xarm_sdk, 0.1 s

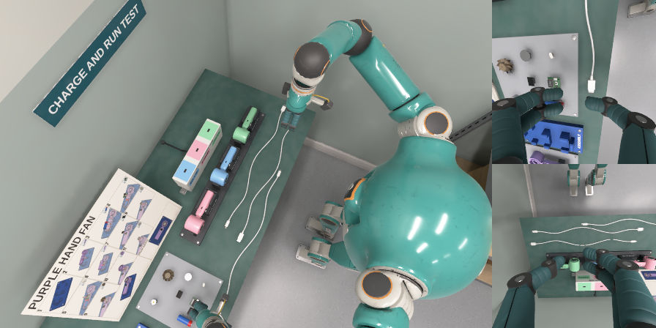R 424 -115 332, 0 0 -100, 0 100 0, 27, tips 0 -22 146, 12 21 146, -12 21 146. L 430 483 79, 20 1 -98, -98 9 -20, 29, tips 0 23 130, 12 -22 131, -12 -22 131. Base. Camera 394 303 1012, 13 -32 -94, -92 -40 1
right.set_servo_cartesian([424.0, -114.8, 331.9, 180.0, 0.0, -180.0])
right.set_gripper_position(179)
right.move_thumb(0.0, -22.5, 145.6)
right.move_index(11.5, 21.1, 146.5)
right.move_middle(-11.5, 21.1, 146.5)
left.set_servo_cartesian([430.5, 482.9, 79.5, -168.5, 1.6, -95.0])
left.set_gripper_position(193)
left.move_thumb(0.0, 23.4, 129.5)
left.move_index(11.5, -22.4, 130.9)
left.move_middle(-11.5, -22.3, 130.9)
base.move(0.0, 0.0, 0.0)

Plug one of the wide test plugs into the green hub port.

right.set_servo_cartesian([424.2, -114.8, 331.8, 180.0, 0.0, -180.0])
right.set_gripper_position(181)
right.move_thumb(0.0, -22.6, 145.8)
right.move_index(11.5, 21.3, 147.0)
right.move_middle(-11.5, 21.3, 147.0)
left.set_servo_cartesian([401.7, 484.0, 46.4, -175.1, 0.0, -92.4])
left.set_gripper_position(190)
left.move_thumb(0.0, 23.4, 129.4)
left.move_index(11.5, -22.7, 130.6)
left.move_middle(-11.5, -22.7, 130.6)
